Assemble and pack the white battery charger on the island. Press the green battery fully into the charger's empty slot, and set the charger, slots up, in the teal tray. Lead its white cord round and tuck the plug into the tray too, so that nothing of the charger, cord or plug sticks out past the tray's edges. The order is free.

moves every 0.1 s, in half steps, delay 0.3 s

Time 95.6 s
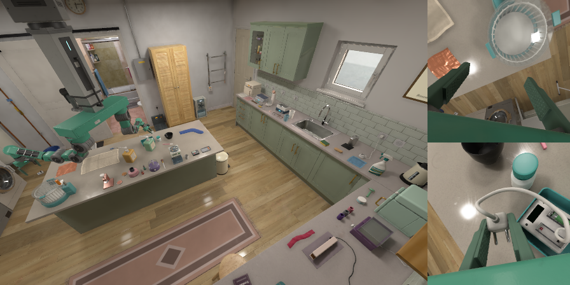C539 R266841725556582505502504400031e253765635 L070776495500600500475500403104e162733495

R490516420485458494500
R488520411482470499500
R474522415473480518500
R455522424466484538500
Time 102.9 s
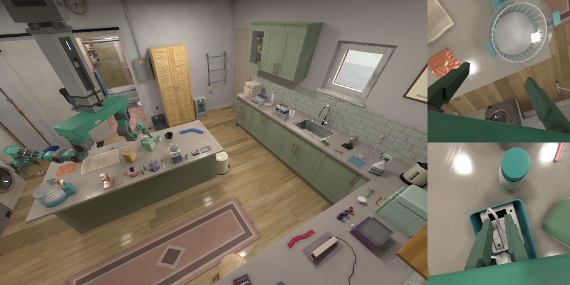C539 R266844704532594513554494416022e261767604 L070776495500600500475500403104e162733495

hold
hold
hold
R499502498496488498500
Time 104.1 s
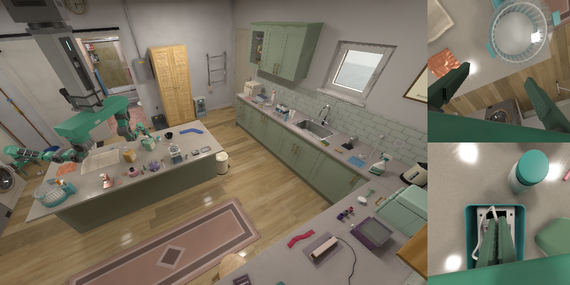C539 R265849703531594516581482445003e261767602 L070776495500600500475500403104e162733495

R487514500479442496500
R487512500478444497500
R484512499475446496500
R486508501476456498500
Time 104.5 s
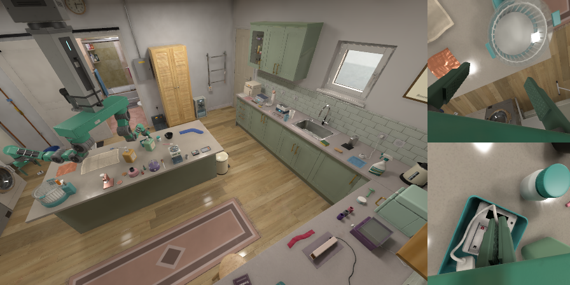C539 R263852703529594517594474479003e261767602 L070776495500600500475500403104e162733495

R488504501480468500500
R494502502488482501500
hold
R499500498
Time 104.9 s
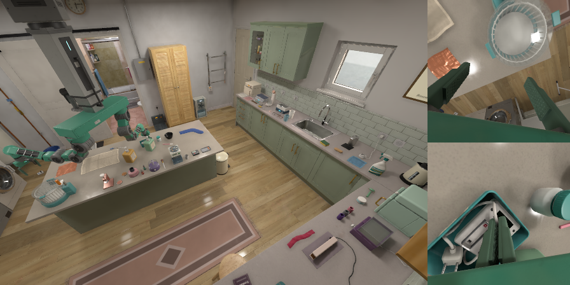C539 R260854703527596512594471517003e260767606 L070776495500600500475500403104e162733495

hold
hold
R510500507501494494500
R520502517501488492500
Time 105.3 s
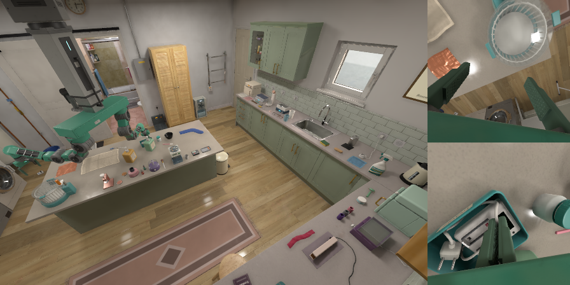C539 R260854703526596509593473526003e260766608 L070776495500600500475500403104e162733495

R529502526500476487500
R533502530498468487500
R529502528489458488500
R521500524481454494500
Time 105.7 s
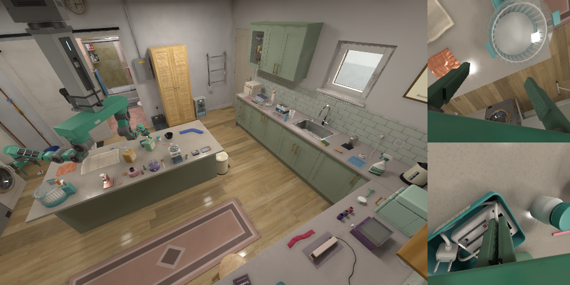C539 R262854705529595511590469531003e260767609 L070776495500600500475500403104e162733495

R508500514472454499500
R500500503463458500500
R494500492456462501500
R489496488453466500500
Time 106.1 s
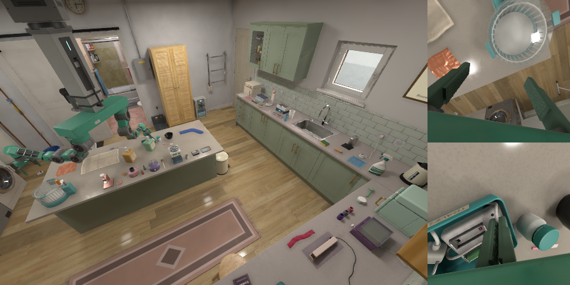C539 R267855710532594512577467554003e259767613 L070776495500600500475500403104e162733495

R485496484450470497500
R484496479450474493500
R483492478447478490500
R482490476448482487500
